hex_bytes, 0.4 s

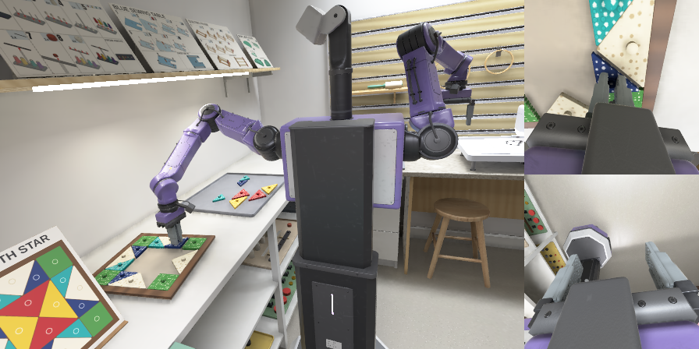R 708 241 1119, 0 100 0, 92 0 -40, 94. L -369 525 923, 0 100 0, 47 0 88, 13. Base. Camera 564, -3 32 95, 99 11 0

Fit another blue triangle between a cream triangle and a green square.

8008008008008008000007F884782D800800800FEB800800800
